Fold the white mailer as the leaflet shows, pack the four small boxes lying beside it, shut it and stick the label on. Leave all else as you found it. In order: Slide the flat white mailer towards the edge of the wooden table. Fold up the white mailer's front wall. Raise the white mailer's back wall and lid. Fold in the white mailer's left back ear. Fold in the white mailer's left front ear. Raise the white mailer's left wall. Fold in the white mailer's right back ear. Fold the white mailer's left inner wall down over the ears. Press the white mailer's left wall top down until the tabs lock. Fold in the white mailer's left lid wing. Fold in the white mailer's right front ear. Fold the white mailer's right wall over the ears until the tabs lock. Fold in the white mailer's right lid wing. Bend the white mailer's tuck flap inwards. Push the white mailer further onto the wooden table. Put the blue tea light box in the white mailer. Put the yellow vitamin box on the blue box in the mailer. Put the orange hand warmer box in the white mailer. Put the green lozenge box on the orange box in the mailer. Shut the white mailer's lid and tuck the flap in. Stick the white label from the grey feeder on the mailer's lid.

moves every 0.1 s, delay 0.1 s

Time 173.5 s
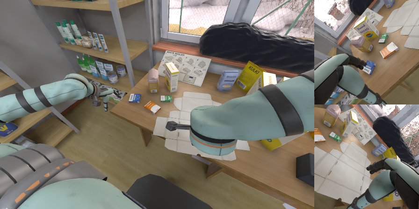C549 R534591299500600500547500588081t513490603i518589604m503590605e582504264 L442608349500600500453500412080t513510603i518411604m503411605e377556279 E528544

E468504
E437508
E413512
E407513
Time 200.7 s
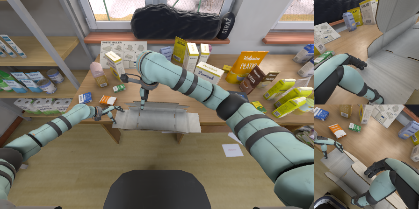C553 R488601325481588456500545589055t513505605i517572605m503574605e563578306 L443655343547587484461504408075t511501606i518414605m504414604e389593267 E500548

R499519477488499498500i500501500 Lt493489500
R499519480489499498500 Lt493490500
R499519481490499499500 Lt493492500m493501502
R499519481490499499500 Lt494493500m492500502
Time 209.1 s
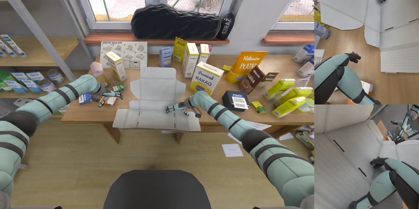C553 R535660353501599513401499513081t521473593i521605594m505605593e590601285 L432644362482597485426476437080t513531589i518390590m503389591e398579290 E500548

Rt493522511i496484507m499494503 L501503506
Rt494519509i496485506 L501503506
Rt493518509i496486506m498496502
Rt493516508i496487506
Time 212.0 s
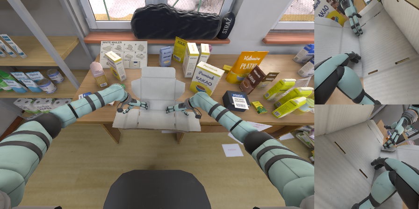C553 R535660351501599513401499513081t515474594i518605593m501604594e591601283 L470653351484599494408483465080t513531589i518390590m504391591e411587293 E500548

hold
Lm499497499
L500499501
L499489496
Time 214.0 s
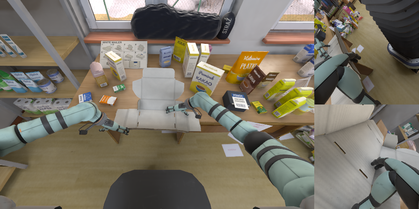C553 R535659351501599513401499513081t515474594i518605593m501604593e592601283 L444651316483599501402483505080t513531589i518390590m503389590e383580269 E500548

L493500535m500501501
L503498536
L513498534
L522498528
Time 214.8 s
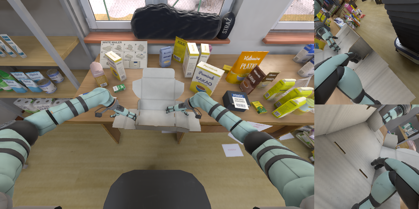C553 R535660351501599513401499513081t515474594i518605593m502604593e591601283 L456651337483599501402483505080t513531589i518390590m503390591e398585285 E500548

L526502488
L520503485m501499500
L513502486i501499499m501500500
L505489499i501498499
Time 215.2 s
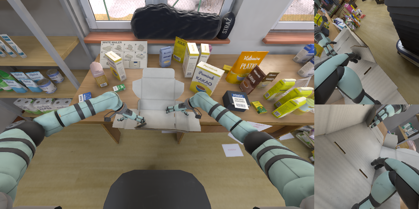C553 R535660351501599513401499513081t515474594i518605593m501604593e591601283 L466652331483598501402483505080t513531589i517391590m503389591e401587286 E500548

L498475512
L491467516
L482466513499499499500
L468477503500493494500i500501500
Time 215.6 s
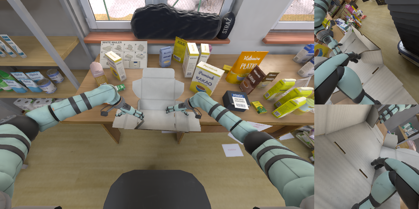C553 R535660351501599513401499513081t515474594i518605593m502605593e591601283 L463641334483599501402483505080t513531589i518389589m504389591e399582288 E500548

L455491493500488490500
L450501488500486488500
L451507486501485488500
L455516484502486488500
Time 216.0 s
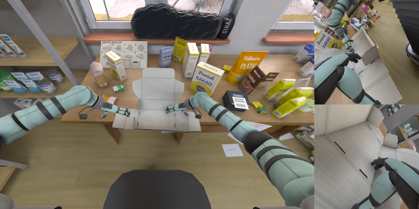C553 R535659351501599513401499513081t515474594i518605593m502604593e592601283 L445637330499600501401499487080t513531589i518390589m504389591e385577275 E500548

L459523484503486488500
L461527483503486488500
L463529482503486489500
L468526485503488491500
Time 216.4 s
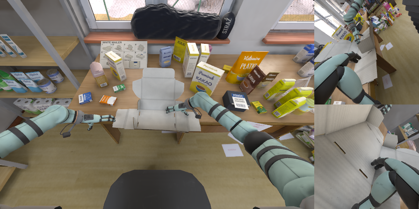C553 R535659351501599513401500513081t515474594i518605593m501604593e592601283 L426647322517598507408518466080t513531589i518390589m504389591e376580254 E500548

L475520489503491493500
L487512494501495496500
L497504500500498499500
hold
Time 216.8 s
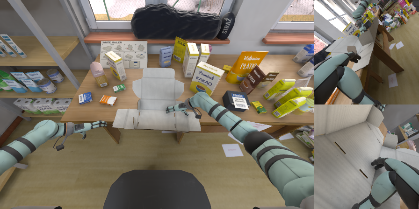C553 R535660351501599514401500513081t515474594i518605593m501604593e592601283 L417655318525596513414528456080t513531589i518390589m504389591e377587242 E500548

hold
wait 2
L502499501
L503498501
hold
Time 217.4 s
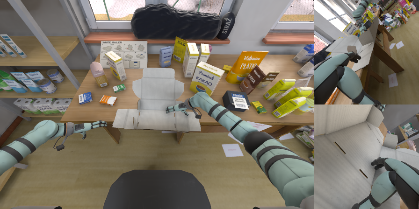C553 R535660351501599514401499513081t515474594i518605593m501604593e592601283 L418654318525596513414528456080t513531589i518390589m504389591e377587241 E500548

hold
hold
Le504508496
L502499502e512523489
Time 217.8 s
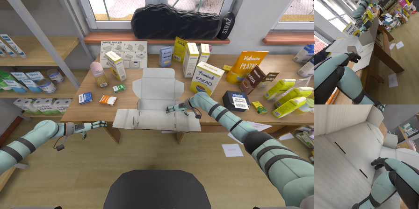C553 R535660351501599514401500513081t515474594i518605593m501604593e592601283 L418654318525596513414528456080t513531589i518390589m504389591e377587241 E500548

Le520533485
Le526537487
Le531537490
Le535536495
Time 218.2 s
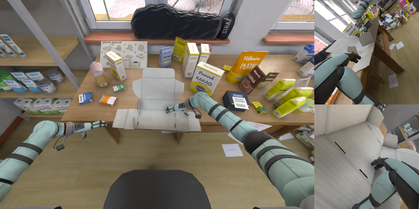C553 R535659351501599514401499513081t515474594i518605593m501604593e592601283 L418654318525596513414528457080t513531589i518390589m504389591e385599236 E500548

Le539534500
L501500503e542531505
Le543528510
Le539521512
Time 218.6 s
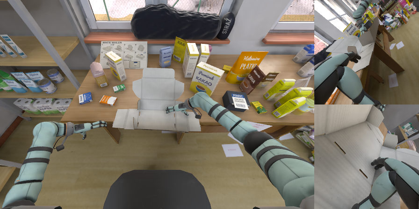C553 R535660351501599514401500513081t515474594i518605593m501604593e591601283 L418654318525596513415528456080t513531589i518390589m504389591e402615235 E500548

hold
L501499503e507503504
Le502501502
hold
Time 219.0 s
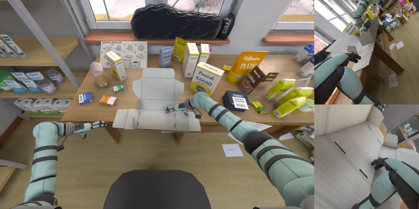C553 R535660351501599514401500513081t515474594i518605593m501604593e591601283 L418654318525596513415528456080t513531589i518390589m504389591e412620238 E500548

hold
L499510499500498499500
L497525496501496497500
L498535496502495496500
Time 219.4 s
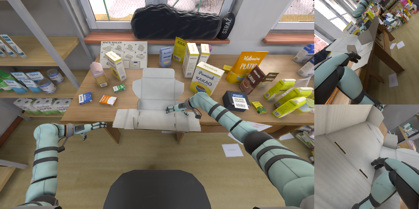C553 R535660351501599514401500513081t515474594i518605593m501604593e591601283 L417658317526596514416529455080t513531589i518390589m504389591e413620238 E500548

L501539499502494497500
L509532505501496498500
L519520512
L523509516e517504511
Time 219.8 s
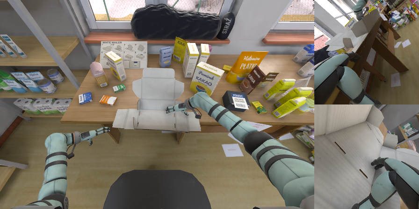C553 R535660351501599514401500513081t515474594i518605593m501604593e591601283 L420672317530594518421535450080t513531589i518390589m504389591e419623239 E500548

L523499516e512503507
L516486512e498500497
L506474506e490498491
L503469502
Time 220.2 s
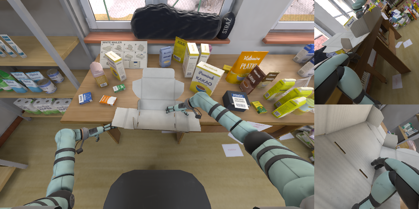C553 R535659351501599513401500513081t515474594i518605593m501604593e591601283 L427669322529594518420534450080t513531589i518390589m503390591e423624241 E500548

L505468502t500499501i500501501m500501501
L510468501499497501500t500495504i500505504m500505504
L515469500498492502500
L518470499498489503500t500496504m500505504e511504485
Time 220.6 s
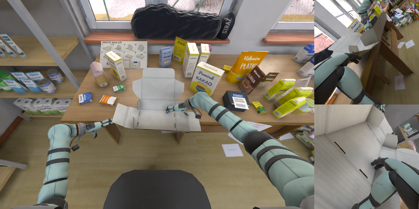C553 R535660351501599514401500513081t515474594i518605593m501604593e592601283 L430655322527595518422532447080t513529591i518393592m504393594e420623236 E500548

L519471499497488503500t500497503i500504503m500504503e513504487
L520477499496486500500t500493505i500508506m500506504e507501487
L521483500495485496500t500492506i500509507e505501486
L521487500495484494500t500492505i500503502m500504503e505501487
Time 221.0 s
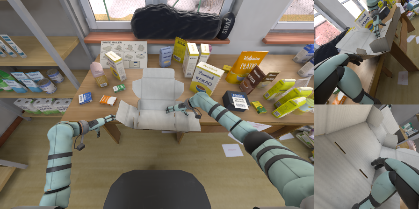C553 R535660351501599514401500513081t515474594i518605593m501605593e591601283 L438644320521596518434528430080t513523596i518400597m504399598e424624230 E500548

L522488500495483494500i500503502m500504503e503500487
L522488500495483494500t500501499m500504503e500499488
L521489499495483494500t500501499e500499491
L521491500496483495500t499500500m500501500e507500491
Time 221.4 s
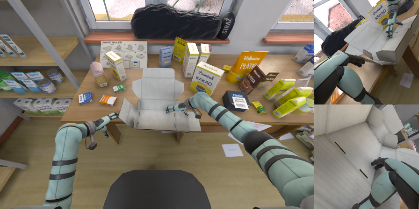C553 R535660351501599514401500513081t515474594i518605593m501605593e591601283 L448638319525595517457527414080t513518599i517405600m504403601e425624225 E500548

L520493501498484495500t500491503i500506502m500504501e514501490
L513495502500489496500t500479506i500514504m500508502e496498493
L505498503t501475505i500517504m500510502e465491499
Lt500507497i501494498m500497499e449485505
